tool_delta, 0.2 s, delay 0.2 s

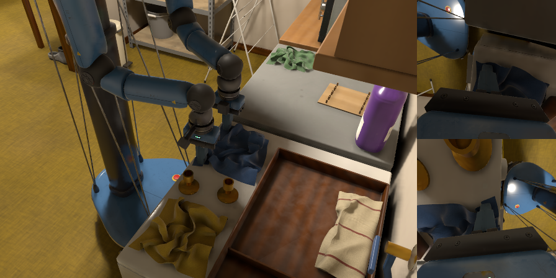R -18 746 739, 0 100 0, -93 0 36, 0. L 65 747 897, 0 100 0, 89 -1 -46, 0. Base. Camera 1610, 0 67 74, 100 0 0

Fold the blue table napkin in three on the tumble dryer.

R503503502500500504504 L503496502500500500501
